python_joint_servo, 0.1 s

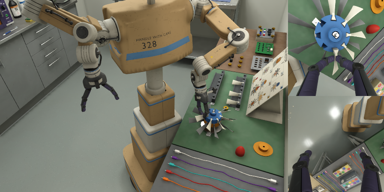R joints -15 131 20 133 -60 28 63, 272 -386 1167, 0 0 -100, 0 100 0, 126, tips 0 -74 146, 0 74 147. L joints 76 8 -116 104 -69 -35 3, 325 124 892, 26 2 -97, 96 -5 26, 0, tips 0 6 145, 0 -9 146. Torso joints 640. Base. Camera 1056 -497 1809, -72 28 -63, 42 90 -8
right.servo_j([-0.261, 2.293, 0.345, 2.322, -1.055, 0.485, 1.107])
right.gripper.move(0.126)
right.move_thumb(0.000, -0.074, 0.146)
right.move_index(0.000, 0.074, 0.147)
left.servo_j([1.329, 0.144, -2.016, 1.820, -1.206, -0.614, 0.059])
left.gripper.move(0.000)
left.move_thumb(0.000, 0.006, 0.145)
left.move_index(0.000, -0.009, 0.146)
torso.move(0.640)
base.move(0.000, 0.000, 0.000)

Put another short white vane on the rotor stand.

left.servo_j([1.314, 0.147, -2.025, 1.804, -1.186, -0.626, 0.037])
left.move_thumb(0.000, -0.017, 0.131)
left.move_index(0.000, 0.025, 0.124)
